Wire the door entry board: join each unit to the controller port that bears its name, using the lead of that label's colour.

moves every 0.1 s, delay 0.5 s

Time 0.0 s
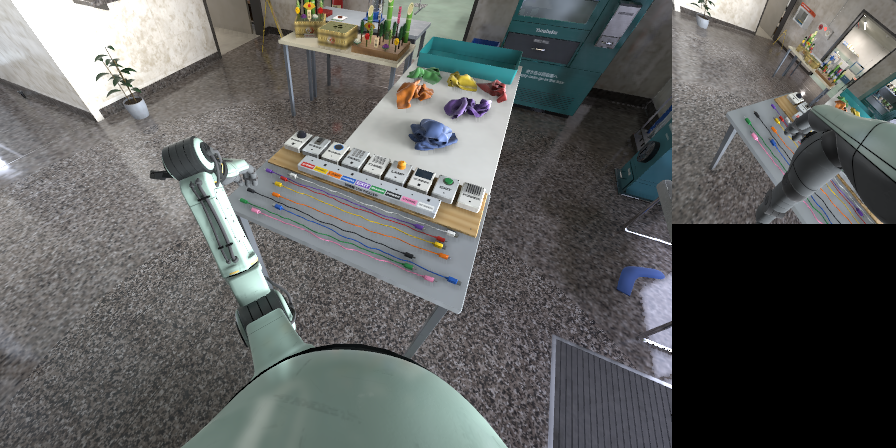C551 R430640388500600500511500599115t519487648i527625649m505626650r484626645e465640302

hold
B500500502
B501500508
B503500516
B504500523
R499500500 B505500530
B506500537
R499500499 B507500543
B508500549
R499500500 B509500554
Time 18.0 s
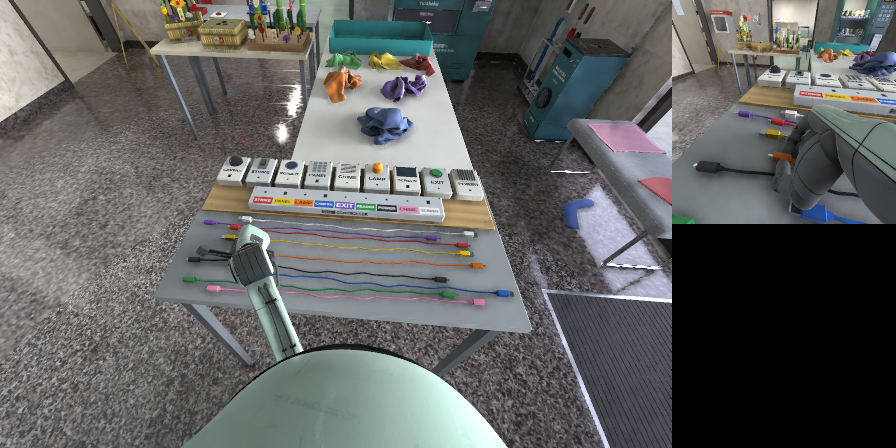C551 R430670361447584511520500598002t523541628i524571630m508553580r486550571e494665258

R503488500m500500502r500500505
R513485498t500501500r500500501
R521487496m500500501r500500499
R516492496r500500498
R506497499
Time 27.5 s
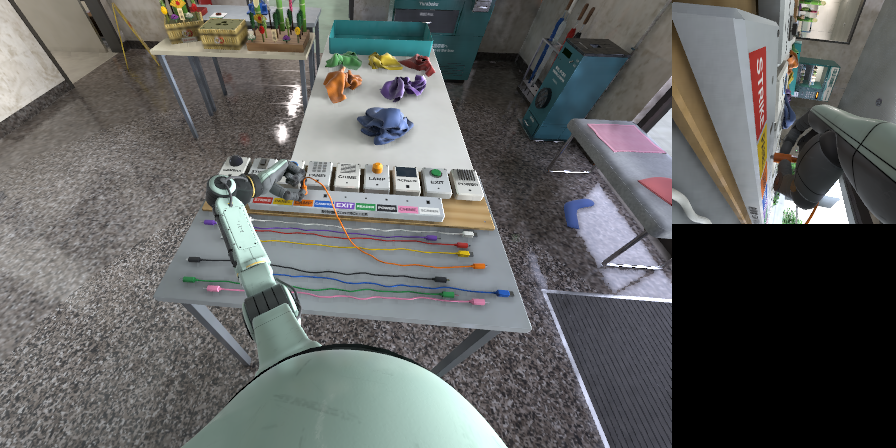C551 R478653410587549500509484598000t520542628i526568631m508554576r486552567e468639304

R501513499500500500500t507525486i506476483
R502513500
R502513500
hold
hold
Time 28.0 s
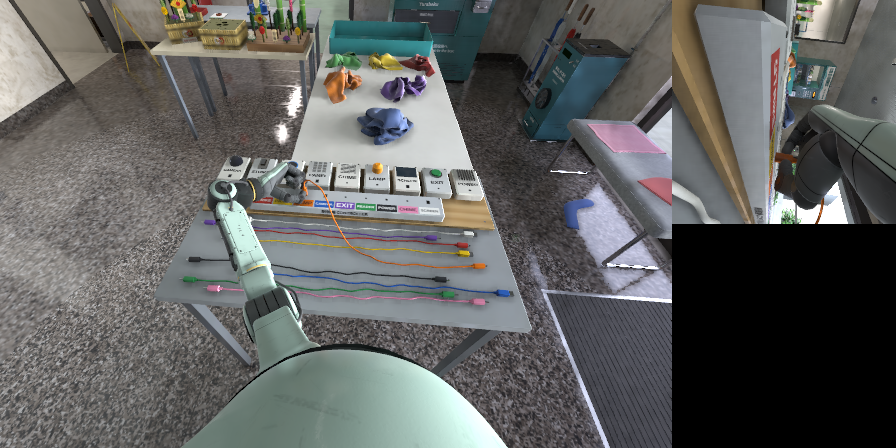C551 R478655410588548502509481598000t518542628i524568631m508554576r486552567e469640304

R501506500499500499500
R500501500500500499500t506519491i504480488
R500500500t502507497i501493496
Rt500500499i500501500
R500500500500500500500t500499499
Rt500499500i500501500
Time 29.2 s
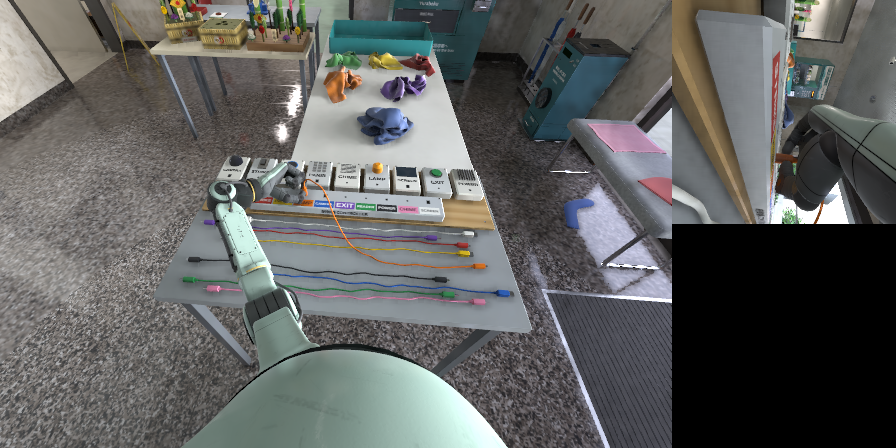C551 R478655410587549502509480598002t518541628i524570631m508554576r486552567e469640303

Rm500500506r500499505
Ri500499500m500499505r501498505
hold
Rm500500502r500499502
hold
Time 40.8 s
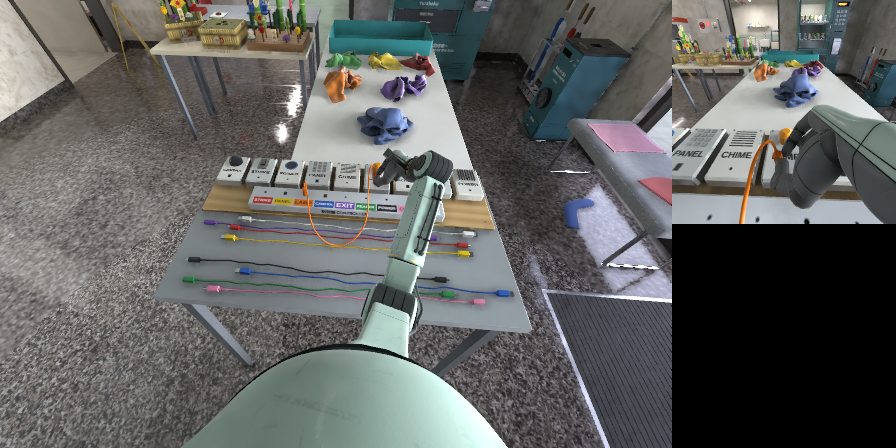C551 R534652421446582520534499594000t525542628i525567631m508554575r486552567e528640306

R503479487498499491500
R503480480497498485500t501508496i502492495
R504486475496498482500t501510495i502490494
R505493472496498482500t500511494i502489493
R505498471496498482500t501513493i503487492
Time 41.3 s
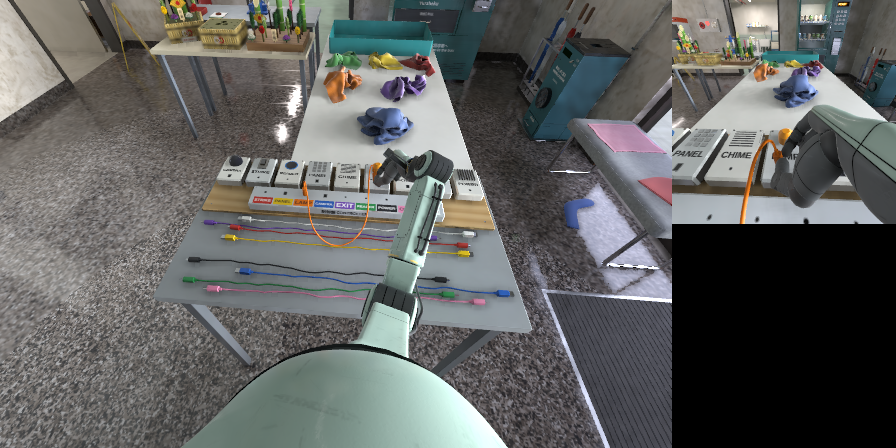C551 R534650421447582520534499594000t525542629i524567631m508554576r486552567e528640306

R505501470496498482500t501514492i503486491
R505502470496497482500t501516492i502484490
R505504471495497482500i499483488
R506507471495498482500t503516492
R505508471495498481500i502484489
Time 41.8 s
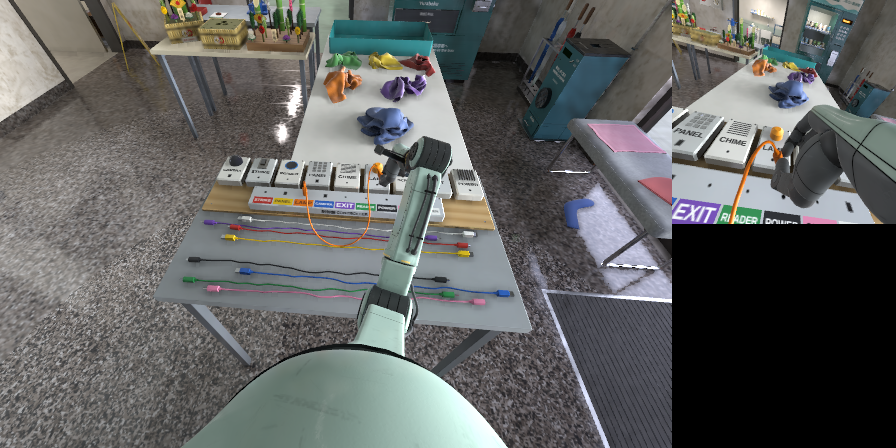C551 R538643408473595515531494595000t524542629i524567631m508554576r486552567e524643304

R505508471496498481500
R505509471496498482500
R505510471495498482500
R506510471495498481500
R505511472496498481500
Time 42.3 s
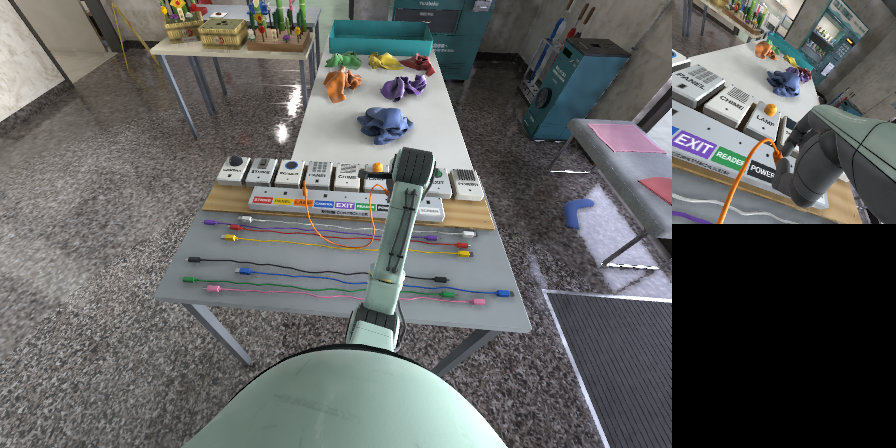C551 R542645391507599508524490597000t523543629i524567631m508554576r486552567e517651296

R505512472496498482500
R505513472496498482500
R505514472496498482500
R505516473496499482500
R505518475497499482500
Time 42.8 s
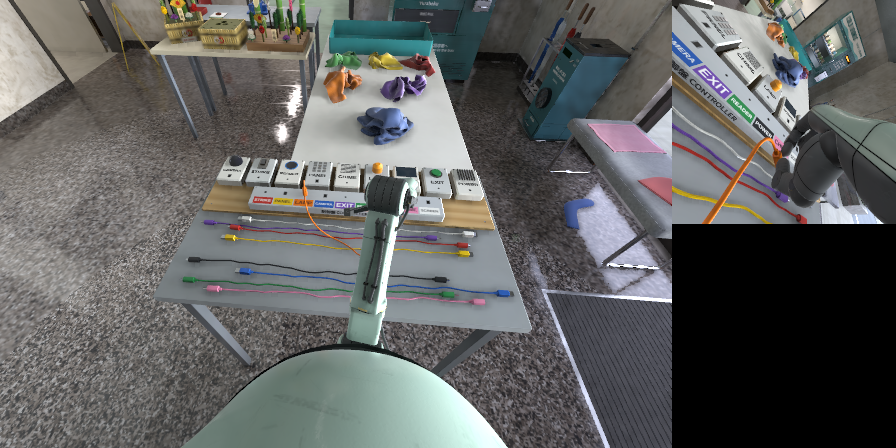C551 R547649375541591502517490598000t523543629i525568632m508554576r486552567e509659281

R505519479497498483500
R504519483497498486500t502514493i502485490
R502517489498499491500t502510495i502488493m500500499
R500514494499500495500t501506497i500491494
R500508498
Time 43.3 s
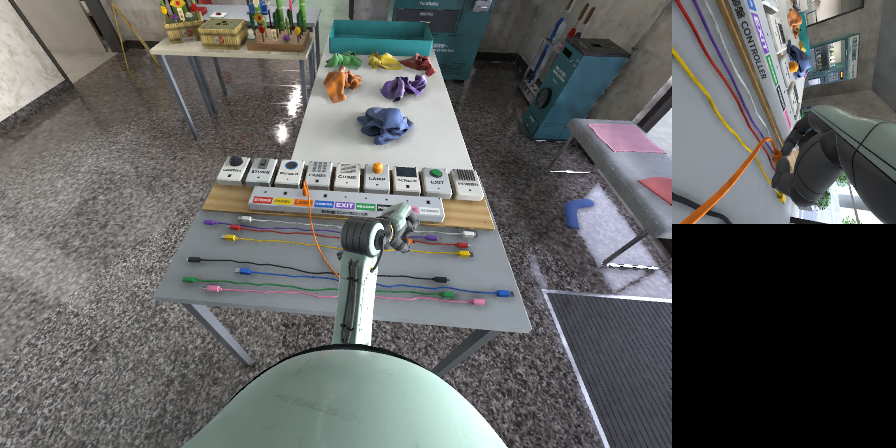C551 R551656360569572498511492599000t523543629i525568632m508554576r486552567e503666258

R500504499
Ri501492495
Rt501507496i501493496
Rm500500501
hold
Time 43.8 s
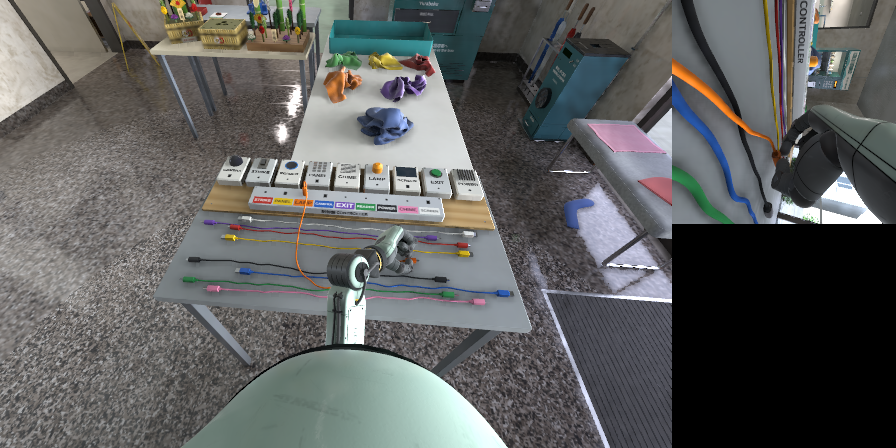C551 R553665353582557498507494600000t524542629i526567631m508554575r486552567e502667246

hold
Rt501504498i501496498
Rt500500501i500499500m500500499
Rt500499500i500501500
hold
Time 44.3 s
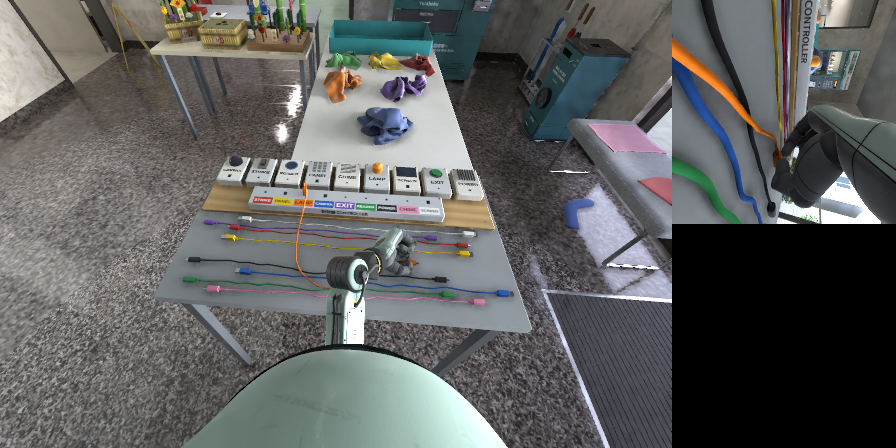C551 R553665353582558498507494600000t523542629i525567630m508554576r486552567e502667246

Rt500498500i500502500
Rt499496500i499506500m500499506r500498505
Rt499494500i499508500m500499507r500498506
Rt499496499m500500507r500499506
Rt500499499m499500507r500499507
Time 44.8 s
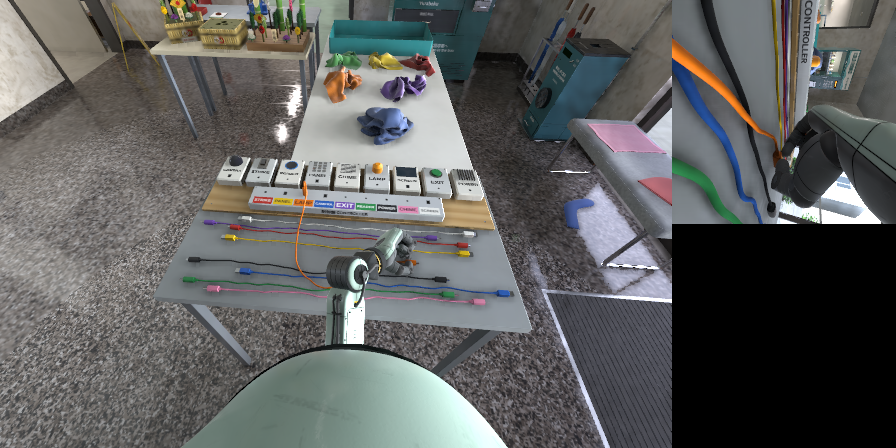C551 R553665353582558498507494600000t523541629i525567631m508554575r486552567e502667246

Rm499500507r500499506
R500497500m500499505r500499505
R500491500m500500502
R499487500m500500501
R498484499m500500501
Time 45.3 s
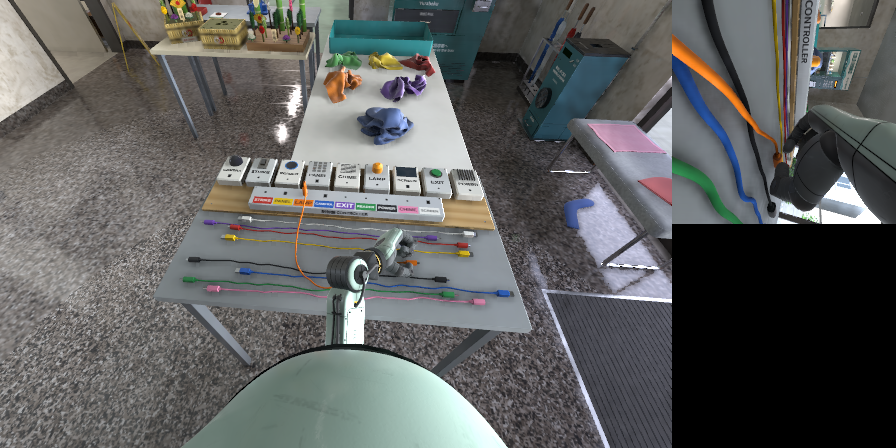C551 R553665353582558498507494600009t522536629i524576631m508553584r486550575e502667246

R498486499
R498492500
hold
R500500500
hold
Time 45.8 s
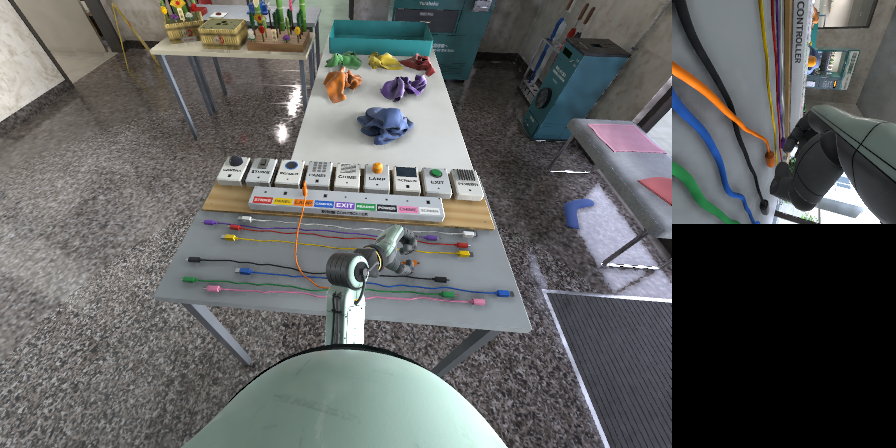C551 R552660352582558498507494600008t523537628i524576631m508552589r486549580e502667248

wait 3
R502506500500498500500
R503513500500497500500
R504515500500496499500
R504514501500496499500
R503515501
R501513501
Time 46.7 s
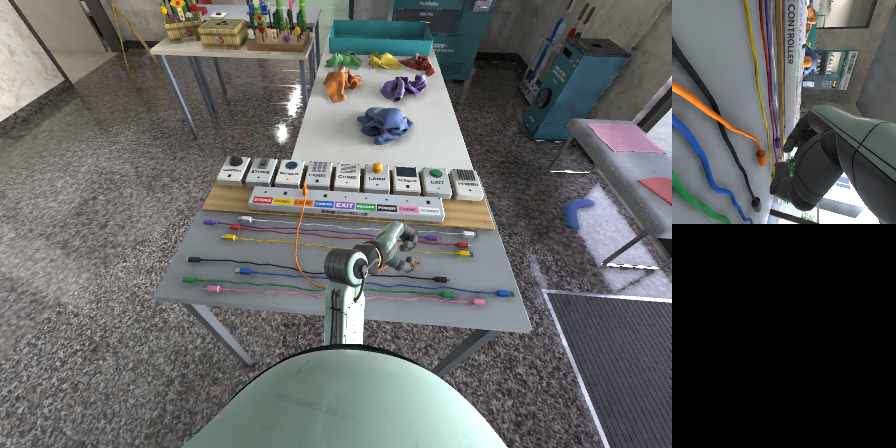C551 R552658352582558498507494600008t523537628i524576631m508552589r486549580e502667248

R500507500
hold
R500501499
Rt500501501i500498500
Rt500504501i500495500
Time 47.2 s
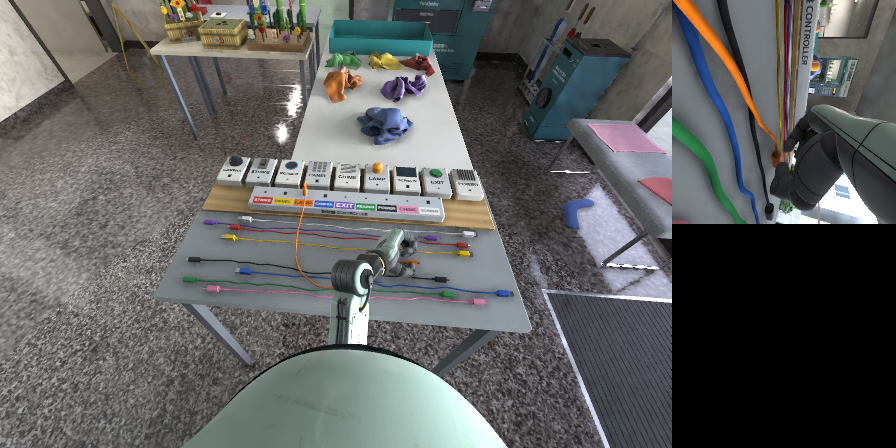C551 R554667353582557502502494600008t523537628i524576631m508552589r486549580e502667243

hold
Ri500495500
Rt501502500i501495500
Rt500498500i500499500
Rt501502498i501496498m500500499r500500499
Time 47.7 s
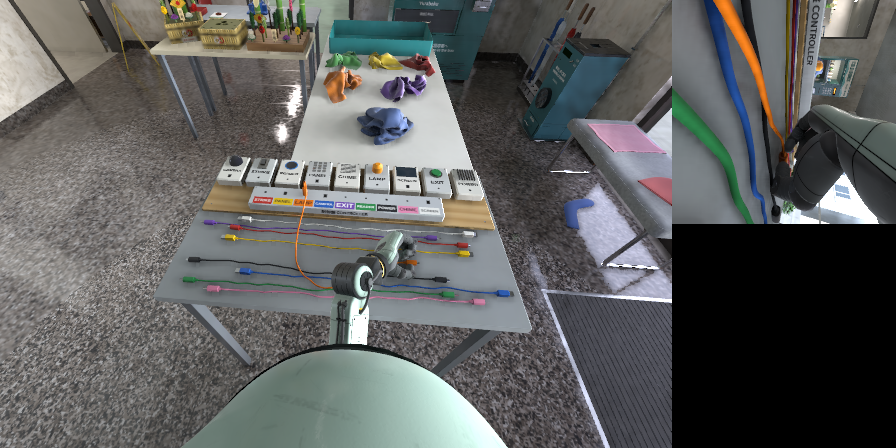C551 R554668353582557502501494600007t522538628i524575631m508552589r486549580e502667242

Rt501507497i501492496m500500496r500500496
Ri501493497
Rt501504499i501496498m500500496r500500496
Rm500500496r500500497
Rm500500496r500500497
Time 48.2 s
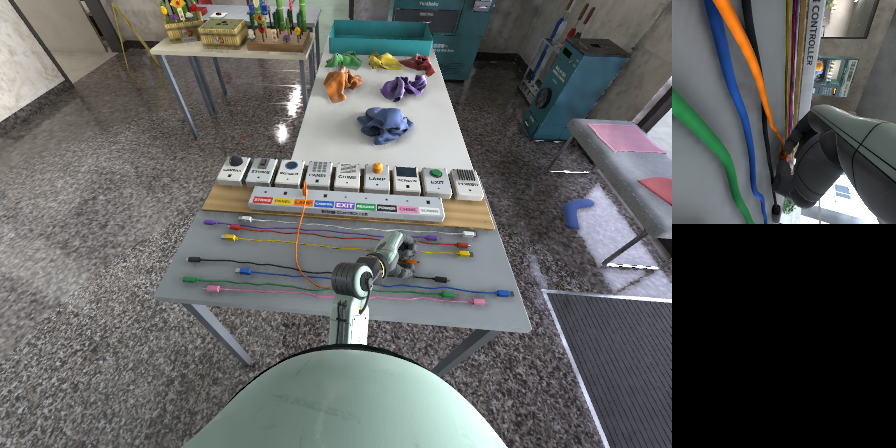C551 R554668353582557502501494600003t522539629i524570631m508552589r486549580e502667242

Rt501505498i501495498m500500496r500501497
R500499501t501507497i501493497m500500496r500501497
R497493503500500502500t502511495i502489494r500501497
R494486505501500504500t501512495i502488494m500501497r500501497
R493480512502501509500t501507497i501492496
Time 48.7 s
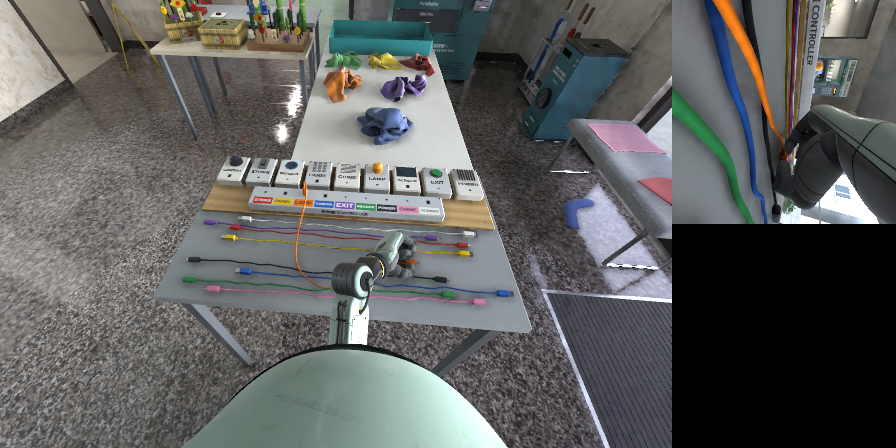C551 R554668353582557502501494600001t522541628i525569631m508552583r486549574e502667242

R492476518502502515500m500501498r500501498
R492477523502503518500t501509496i502491495
R493480525503503519500t501511495i502489494r500501499
R493482527503503519500t501510496i502490495
R494484527503502519500t501511495i502489494
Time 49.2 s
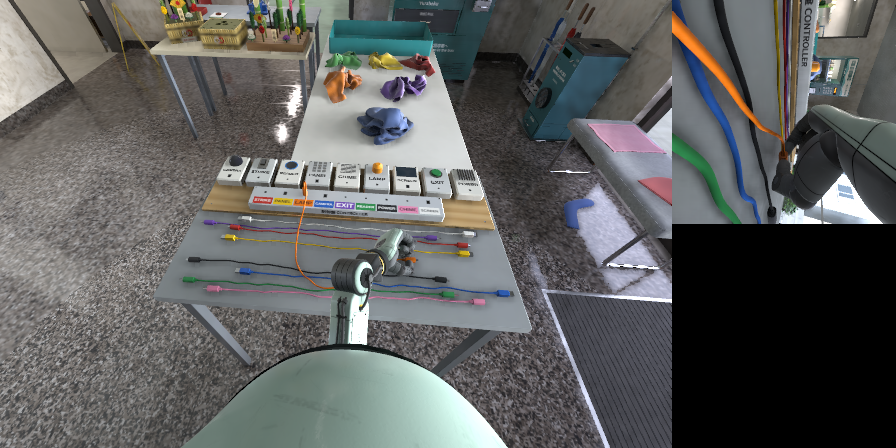C551 R552664355579561503502493600001t522541628i524568631m508553577r486551569e502667249

R495485528503502518500t502512494i503488493
R496486528503503518500t502514493i503487492
R495487528503503519500t502513494i502487493
R495488528504502519500t502513494i501487492
R496489529504502518500t502515493i502485491
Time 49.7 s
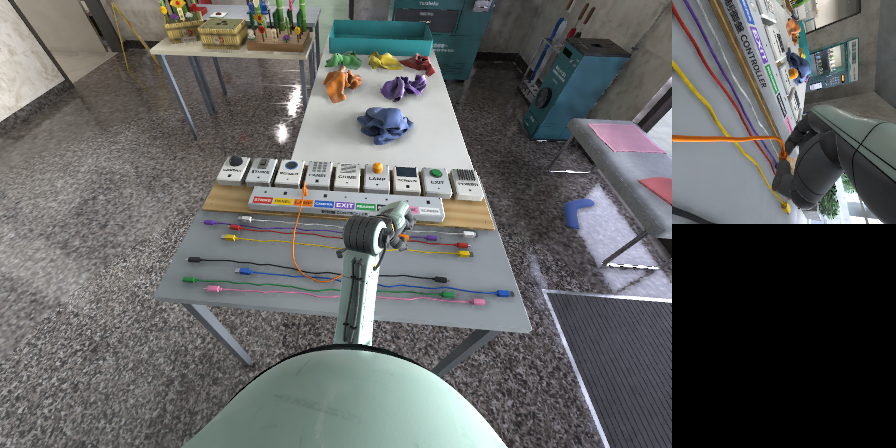C551 R547653368554584503510490599001t522541629i524568631m508554576r486552567e507662274

R496490529504502518500t503516492
R496490529504502518500
R496491529503502518500
R497493530503503518500
R496495530504503518500
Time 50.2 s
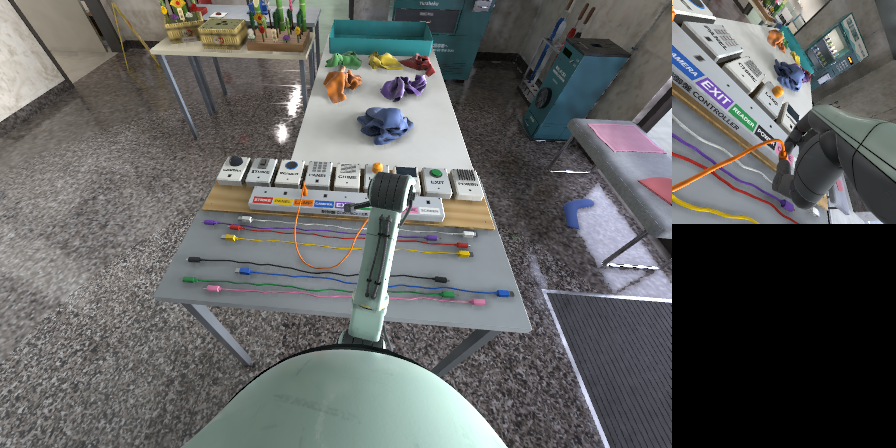C551 R543647384522597506518490598001t522541628i525568631m508554576r486552567e515653292

R496497530504503519500
R496500530504503519500
R496505530504502518500
R496510529505503518500
R497515523504503517500
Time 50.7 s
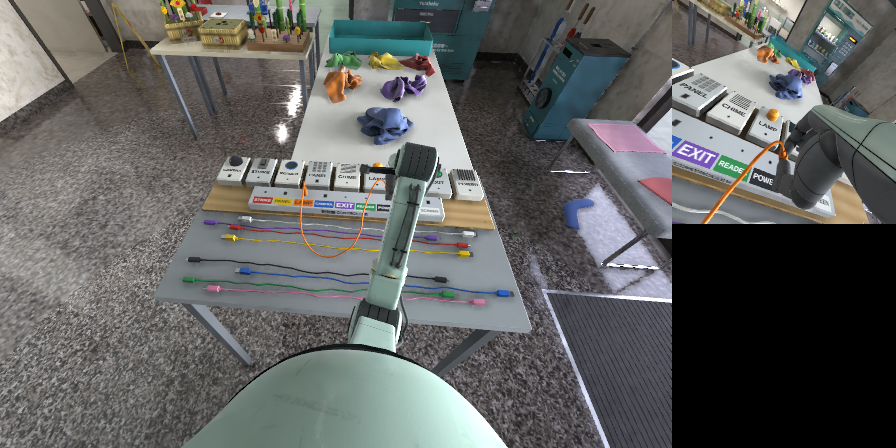C551 R539642401488599511526492596001t522541628i524568631m508554576r486552567e522644303

R498520516503502514500
R499521509503502508500
R499518504
R499512501
R499506500t502512494i502488493m500501499
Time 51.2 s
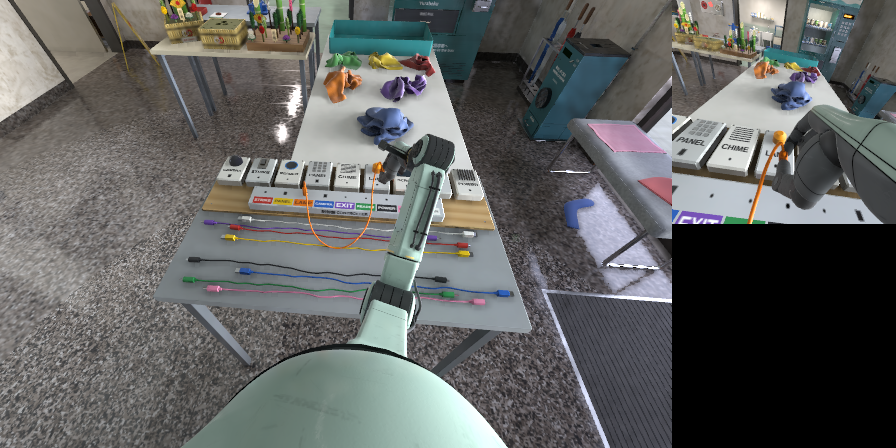C551 R535644417455587518533497595001t522541628i525568631m508554576r486552567e528639308

Rt501508497i501492496r500500499
Rt501507497
hold
Rr500500501
hold
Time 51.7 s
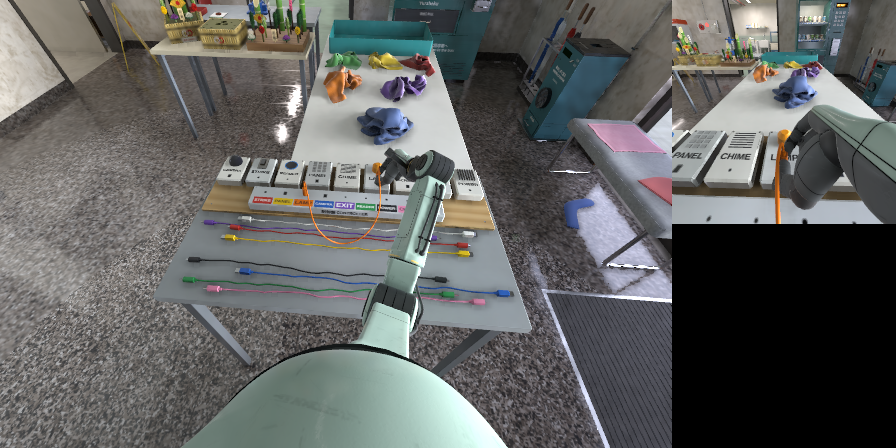C551 R534652421446582521534498594001t522541628i524568631m508554576r486552567e528641306

hold
R501502500
R501504500499500499500
R501505500
R500505500
R500505500
R500504500
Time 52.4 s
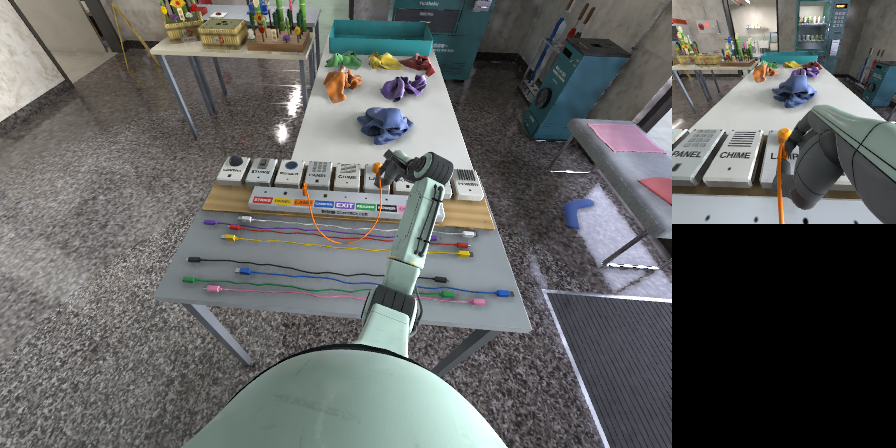C551 R534652421447582522535498594001t522541629i524568631m508555575r486552567e528641305

Rt502508496i502492495
R500503500t501510496i502490495
Rt501512495i502489494
Rt501513494i502488493
Rt502515493i503486492
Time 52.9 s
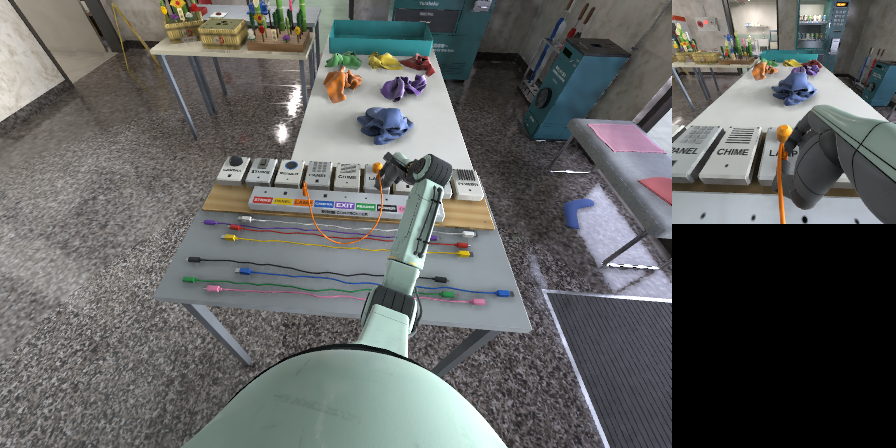C551 R535655421447582521535498594001t522541629i524568631m508555575r486552567e527641305

Rt502516492i503485491
hold
hold
hold
R499503501
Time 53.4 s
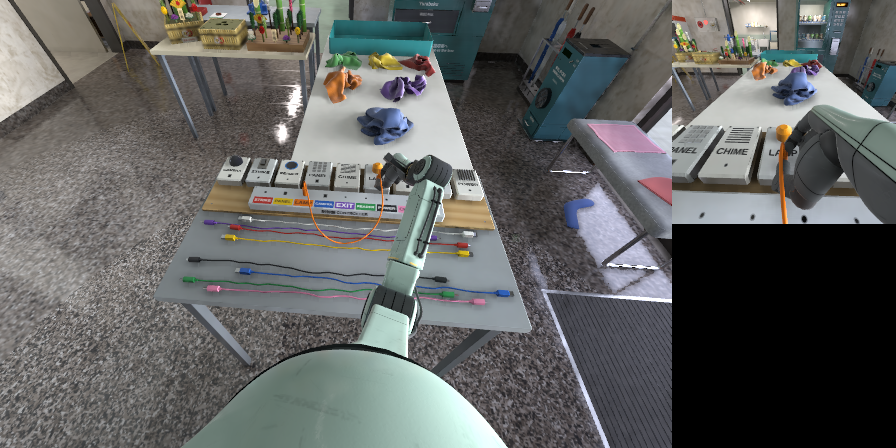C551 R535655422447582521535498594001t522541628i524568631m508555575r486552567e527641305

R500505501t503523488i500480486m500499501
R500505501t504525486i501478484
R500506501t504526485i502476483
R499510500
R498513500i505476484
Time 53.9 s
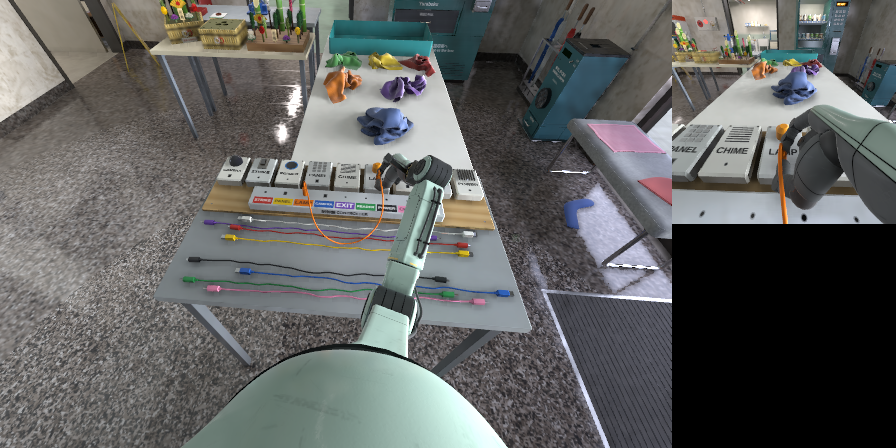C551 R535655421447582521535499594001t522541628i529567631m508555575r486552567e527641305

R498516500
R497518500
R498515500
R498515501
hold
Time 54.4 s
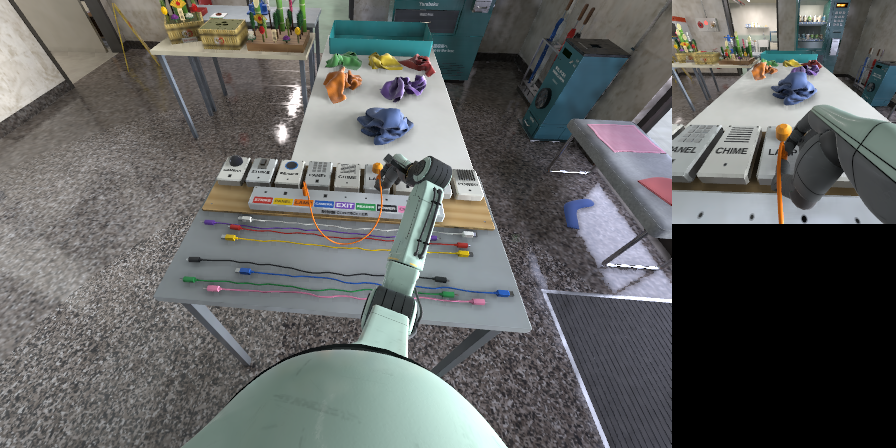C551 R535656422447582522535498594001t523541629i525568631m508554576r486552567e527642305

hold
R499508500499500500500
R500501500t502520489i504481488
R500500500t500507497i501493497
R500500500t501500500i501500500
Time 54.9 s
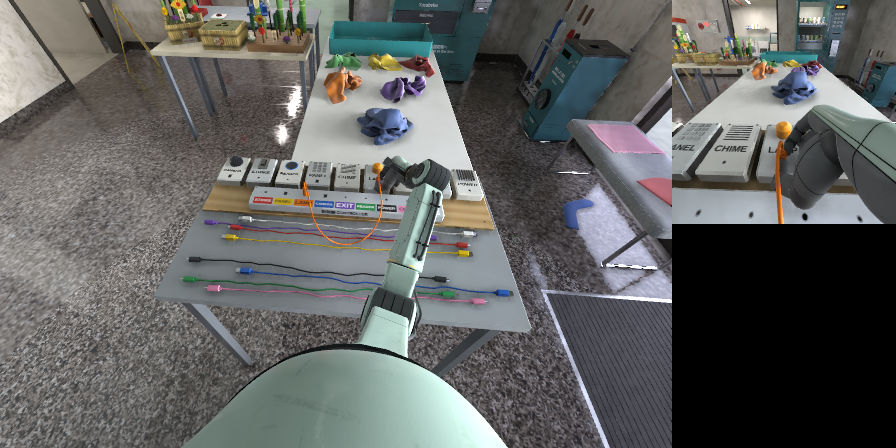C550 R535657422448582522535497594001t523541628i525568631m508554576r486552567e527642306

Rt501499500i501501500
Rt500499500
Rt500499499i500501499
Rt500497499i499503499
Rt500494501i499508500m500499504r500499503
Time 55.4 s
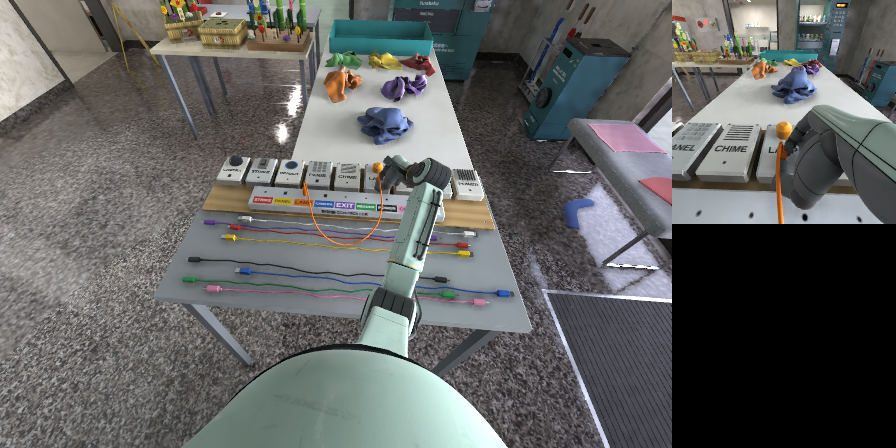C551 R535657421448582521535498594001t523540629i525568631m508554576r486552567e527642305

R500500500501500500500t499495500i498507500m500499508r500497507
Rt499499500i499504500m500498509r500497508
Rt499502500m500500507r500498507
Ri500499500m500500505r500500505
Rr500500503
Rt500501500m500500502r500500502
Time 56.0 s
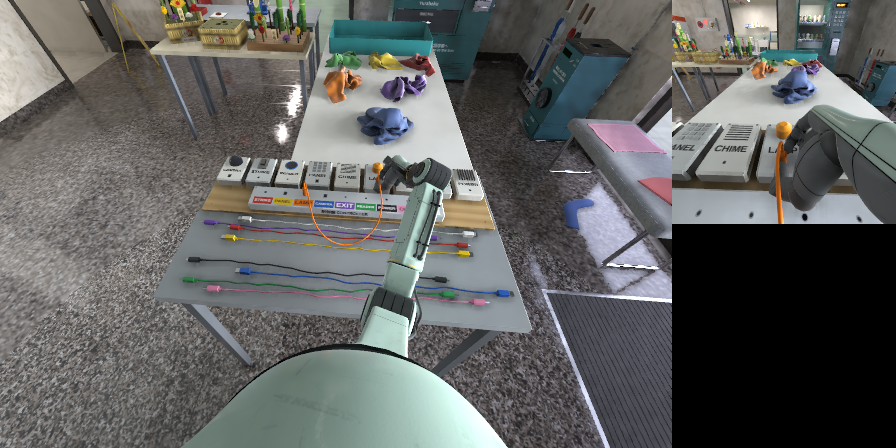C551 R535657421447582522535497594011t523534629i524576631m508553580r486550571e527642304

hold
R501499499
R508497497
R515491494
R520475492
R521460491
R514452491500499500500
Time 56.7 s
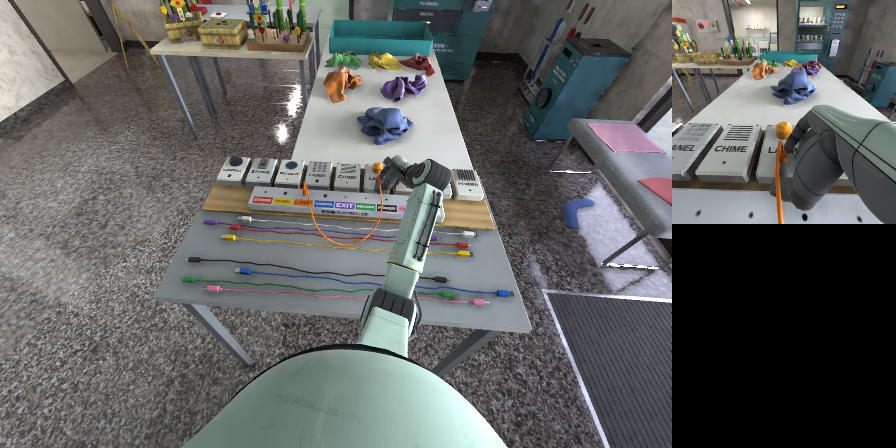C551 R535657421447582522535497594009t522536629i524576631m508552589r486548579e527642304

R503452490
R482464485
R463479479500499499500
R452492478
R449499479
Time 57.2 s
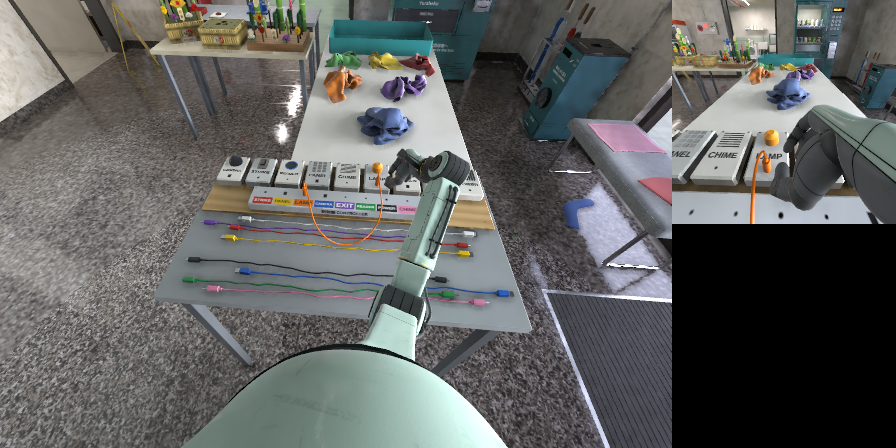C551 R544644417448582522535497594009t522536629i524576631m508552589r486548579e533638306

R449505480500499500500
R449508480
R449508481500499500500
R449508481
R450508481500499500500
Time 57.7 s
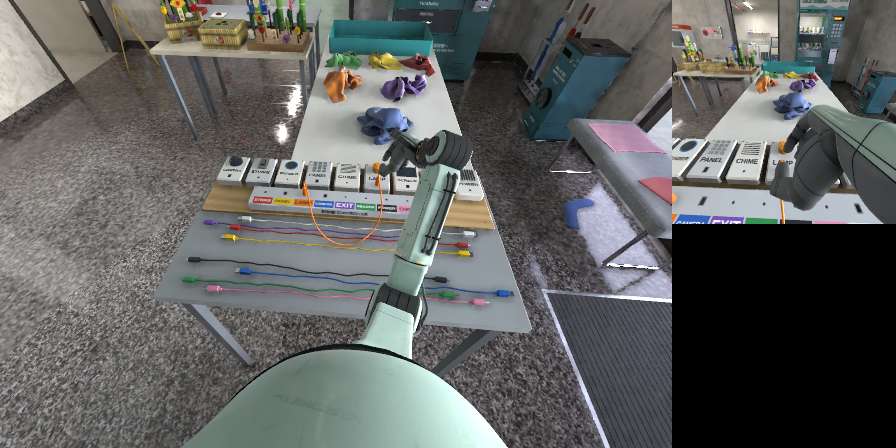C551 R528630408449583523534495594009t522536629i524576631m508552589r486548579e525643304

R451508481
R451508481
R450508481500499500500
R450507481501499499500
R450507481
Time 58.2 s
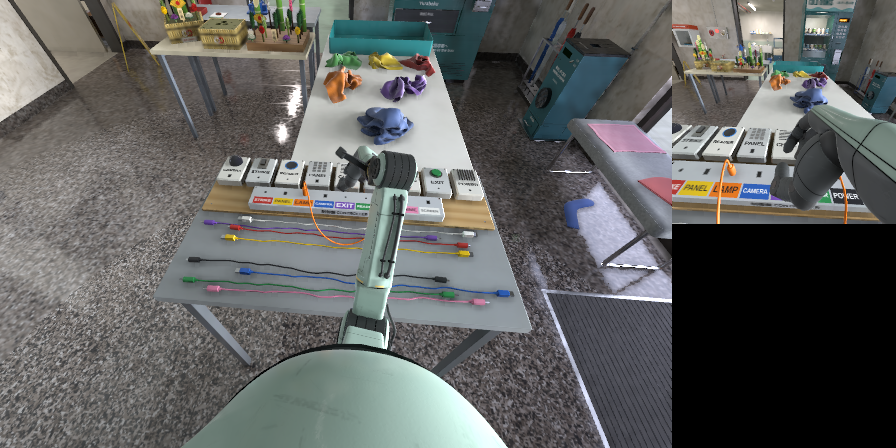C551 R500634397449583523534494594009t522536629i524576631m508552589r486548579e510653294

R451509481
R451510481
R452512482
R453515483501499500500
R454520484
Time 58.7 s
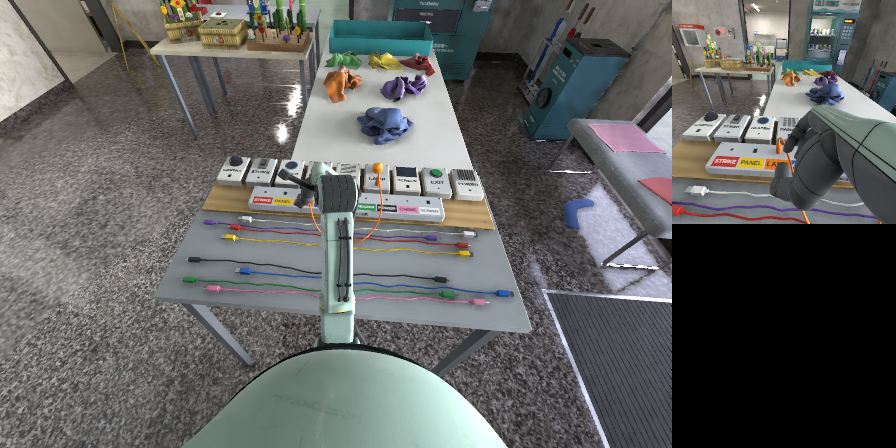C551 R472638386450583524533493594009t522536629i524576631m508552589r486548579e498658284

R456524485500500499500
R464528489
R474531493501499500500
R485526497
R494518499
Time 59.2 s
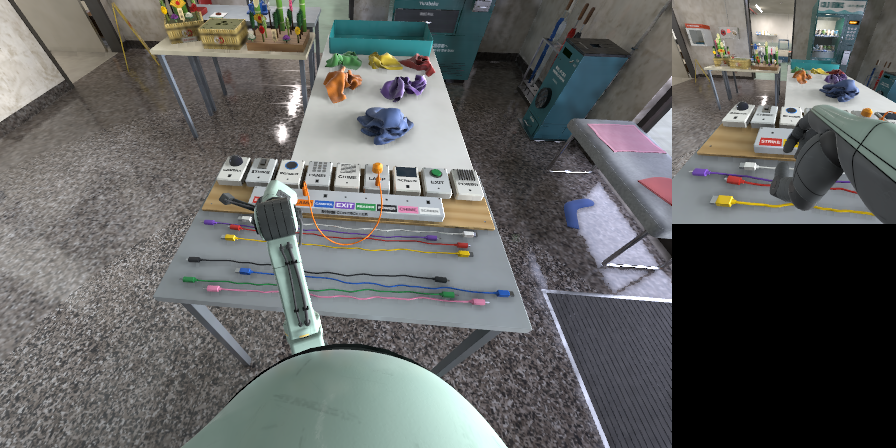C551 R445645376450583524532492594009t522536629i524576631m508552589r486548579e489661273

R498509500
R499504500
hold
R500501500
hold
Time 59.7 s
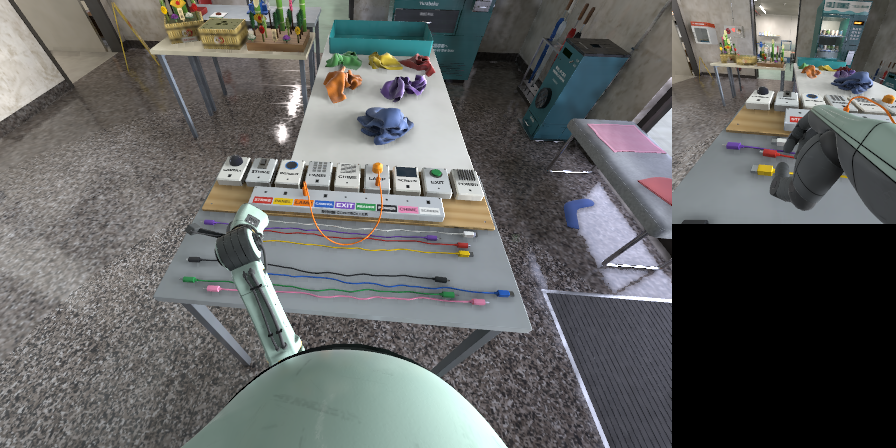C551 R430659372451584524532491594009t522536629i524576631m508552589r486548579e489663265

hold
hold
R495503501502495500500
R490507503503490500500
R489508503504489499500
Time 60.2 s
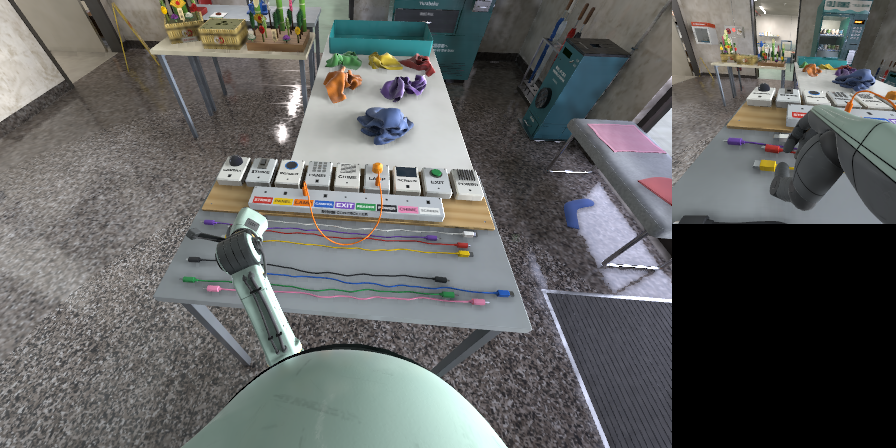C551 R430661372451584524532491594009t522536629i524576631m508552589r486548579e489664265

R489508502505490499500
R492510501503494500500
R496511500500498501500
R498508497496499501500
R499505494493500501500
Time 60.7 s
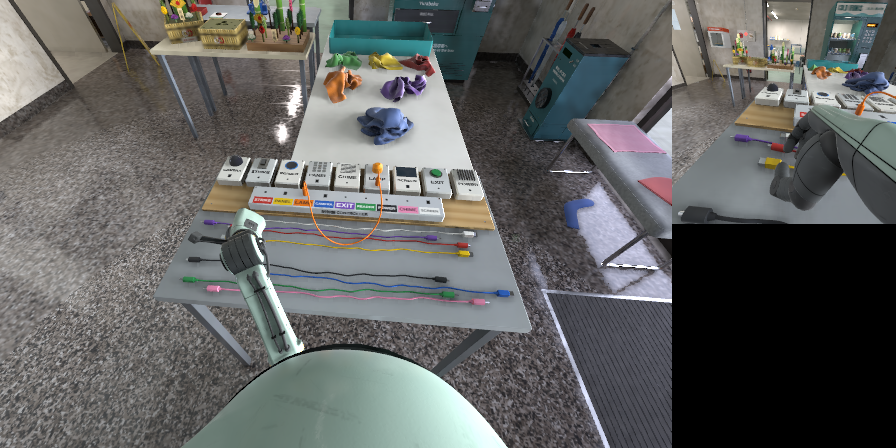C551 R426664373449583522520487597009t522536629i524576631m508552589r486548579e490664264

R499505492490500501500
R499505492490500501500
R500503495494500500500
R500502498497500500500
R500502500499500500500t499499500
